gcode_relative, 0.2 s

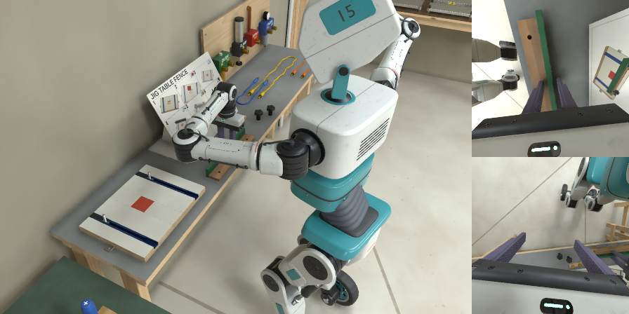R 310 -340 292, -1 0 -100, 0 100 0, 128. L 447 94 28, 0 0 -100, 96 27 0, 34. Base. Camera -398 930 965, 53 -56 -63, -72 -69 0

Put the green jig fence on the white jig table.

T2 G91 G1 X-0.1 Y0.2 Z0.4 A-0.1 B0.1 C0.1 S0.0
